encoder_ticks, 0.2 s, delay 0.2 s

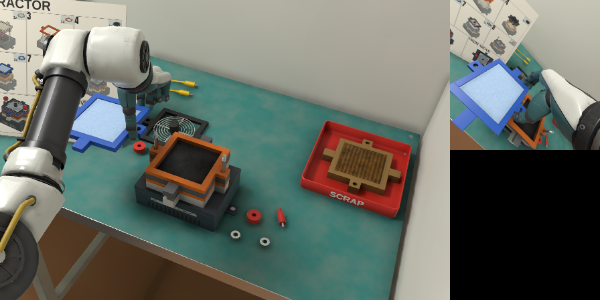R joints -2 45 116 45 -69 4, 437 -362 181, 0 0 -100, 96 27 0, 68, tips 15 4 125, 24 89 125, 7 85 125, -10 42 56, -22 41 51. Torso joints 451. Base. Camera -126 -735 733, 68 25 -69, 39 -92 6
2028,2562,3369,2560,1260,2088,68,15,4,125,24,89,125,7,85,125,-10,42,56,-22,41,51,451,0,0,2048

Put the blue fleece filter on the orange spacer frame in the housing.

2090,2698,3200,2758,1334,1988,53,17,35,121,23,71,124,6,71,123,-11,43,56,-21,41,52,451,0,0,2048
